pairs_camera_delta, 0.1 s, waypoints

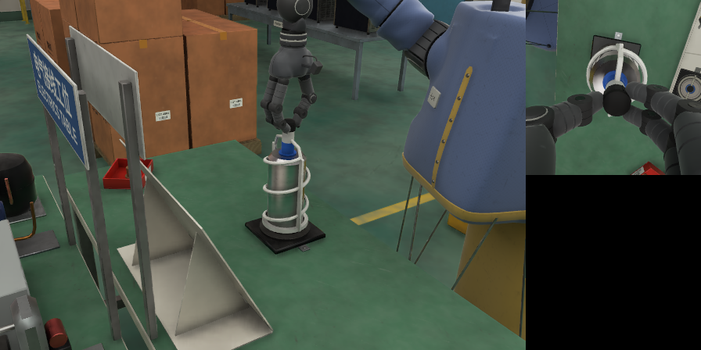R 63 -127 1198, -2 90 43, -79 25 -56, 21, tips 0 -21 175, 15 23 177, -15 22 177. Camera 720, 1 -90 -44

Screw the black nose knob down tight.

position x=+0 y=+0 z=+0 rotation rx=+0.2 ry=-4.4 rz=-2.5 grip=+8 thumb thumb_x=+0 thumb_y=-5 thumb_z=+0 index index_x=+0 index_y=+4 index_z=+0 middle middle_x=+0 middle_y=+5 middle_z=+0
